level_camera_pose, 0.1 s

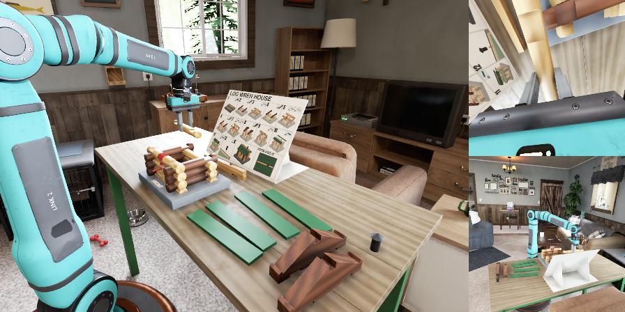R -196 256 962, -1 100 1, -82 0 -57, 28. Camera 405, -1 37 93, 100 2 0
R451564490499600501418500443028

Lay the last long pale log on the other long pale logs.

R456562476500600500419500441025
